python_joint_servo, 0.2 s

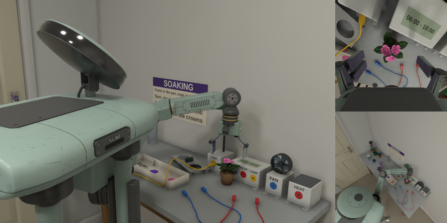R joints -18 113 81 82 68 101 110, 711 -244 133, 0 0 -100, 4 -100 0, 120. Torso joints 611. Base. Camera -497 -547 603, 88 42 -23, 44 -90 0
arm.servo_j([-0.314, 1.973, 1.418, 1.435, 1.189, 1.765, 1.915])
arm.gripper.move(0.120)
torso.move(0.611)
base.move(0.000, 0.000, 0.000)

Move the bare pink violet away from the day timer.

arm.servo_j([-0.320, 1.966, 1.419, 1.444, 1.192, 1.758, 1.915])
